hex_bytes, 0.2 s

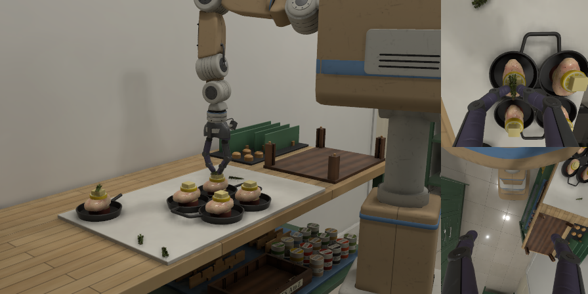R 565 8 1549, 0 100 0, -90 0 43, 126, tips 0 -74 146, 0 74 147. L -10 447 1534, 0 100 0, 77 0 -63, 10, tips 0 11 146, 0 -15 147. Base. Camera 544, 0 24 97, 100 0 0

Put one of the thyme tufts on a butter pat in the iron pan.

8008008008008008000008008008008008008008048027E7800800800ED48008418188007C080D800800800
